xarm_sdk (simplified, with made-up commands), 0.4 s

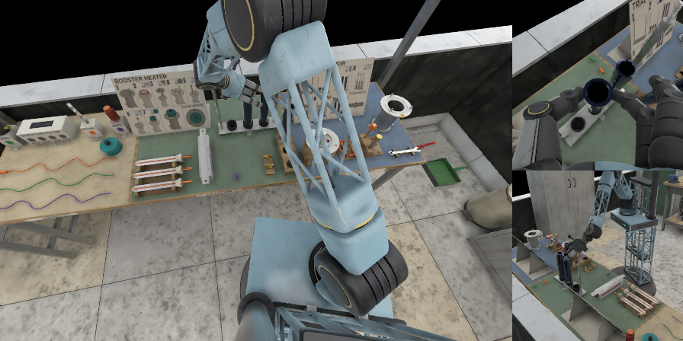R 769 355 1022, 62 -36 -70, -50 -87 1, 41, tips 0 -33 175, 30 94 176, 0 31 178, -30 94 176. Camera 4 211 1688, 47 6 -88, 12 -99 0
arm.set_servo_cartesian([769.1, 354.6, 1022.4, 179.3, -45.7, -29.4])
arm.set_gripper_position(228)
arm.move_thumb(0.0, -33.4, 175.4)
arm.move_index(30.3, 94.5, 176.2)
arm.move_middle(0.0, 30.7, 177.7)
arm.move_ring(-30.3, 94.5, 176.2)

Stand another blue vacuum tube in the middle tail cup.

arm.set_servo_cartesian([769.4, 354.8, 992.8, 179.3, -45.7, -29.4])
arm.set_gripper_position(143)
arm.move_thumb(0.0, -19.4, 171.4)
arm.move_middle(0.0, 8.7, 170.7)
